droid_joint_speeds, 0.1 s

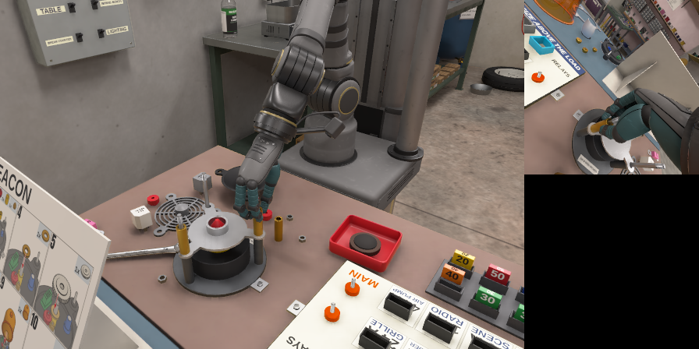R joints 16 6 38 111 -31 34 42, 493 130 115, 0 -2 -100, 100 0 0, 8, tips 12 28 104, 20 47 105, 5 50 105. Torso joints 487. Base. Camera 852 441 470, -65 -55 -52, -64 77 -2

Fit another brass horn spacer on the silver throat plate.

[0.00, 0.00, 0.00, 0.00, 0.00, 0.00, 0.00, 0.88, 0.000, 0.000, 0.000, 0.003, 0.012, 0.000, 0.000, 0.012, 0.002, 0.000, 0.000, 0.000, 0.00]
